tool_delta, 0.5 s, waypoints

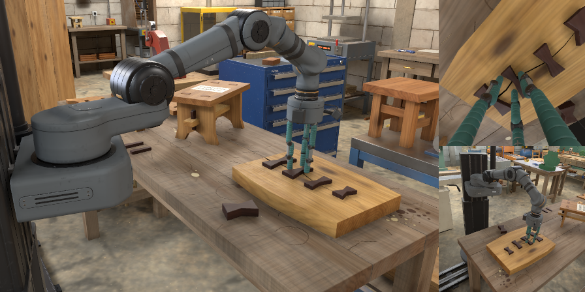R 235 471 1106, -2 100 -1, 54 0 -84, 42. Base. Camera 534, 0 35 94, 100 0 0

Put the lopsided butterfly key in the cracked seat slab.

R457512408500501500559 B500500500
